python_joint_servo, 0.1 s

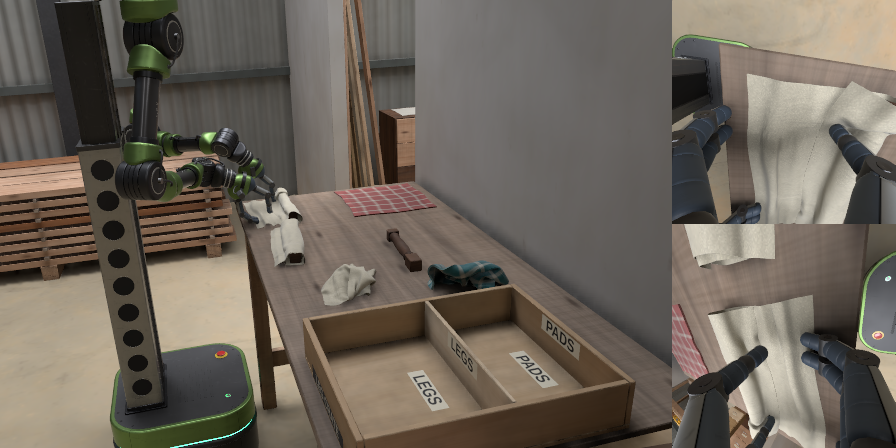R joints -62 -32 116 -71 -64 -93, 328 -81 28, 50 -2 -86, -86 4 -50, 36, tips 0 -27 145, 12 26 147, -12 26 146. L joints -38 -25 120 -30 -63 -134, 333 88 18, 7 1 -100, 100 4 7, 107, tips 0 60 145, 12 -64 146, -12 -65 146. Torso joints 704. Base. Camera 104 -1969 685, 23 91 -35, 97 -26 -4
right.servo_j([-1.078, -0.561, 2.024, -1.232, -1.119, -1.621])
right.gripper.move(0.036)
right.move_thumb(0.000, -0.027, 0.145)
right.move_index(0.012, 0.026, 0.147)
right.move_middle(-0.012, 0.026, 0.146)
left.servo_j([-0.669, -0.437, 2.099, -0.531, -1.098, -2.331])
left.gripper.move(0.107)
left.move_thumb(0.000, 0.060, 0.145)
left.move_index(0.012, -0.064, 0.146)
left.move_middle(-0.012, -0.065, 0.146)
torso.move(0.704)
base.move(0.000, 0.000, 0.000)

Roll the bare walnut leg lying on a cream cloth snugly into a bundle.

right.servo_j([-1.069, -0.557, 2.019, -1.232, -1.110, -1.623])
right.gripper.move(0.038)
right.move_index(0.012, 0.028, 0.147)
right.move_middle(-0.012, 0.028, 0.147)
left.servo_j([-0.678, -0.443, 2.104, -0.566, -1.073, -2.305])
left.gripper.move(0.088)
left.move_thumb(0.000, 0.059, 0.145)
left.move_index(0.012, -0.015, 0.143)
left.move_middle(-0.012, -0.015, 0.143)
